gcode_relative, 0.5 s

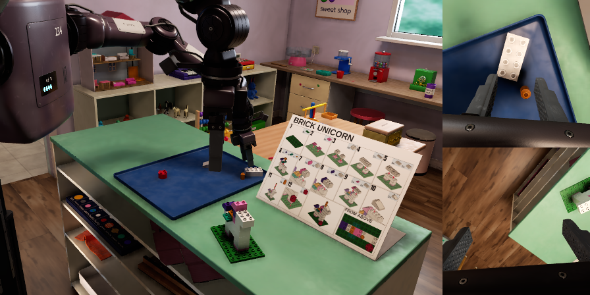R 488 -152 378, 0 0 -100, 0 100 0, 110. L 580 499 69, 22 7 -97, 34 -94 0, 44. Base. Camera 509 -782 644, -2 92 -38, 100 4 5

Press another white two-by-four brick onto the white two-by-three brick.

T2 G91 G1 X4.5 Y13.0 Z-13.6 A0.8 B-1.4 C-10.3 S44.2
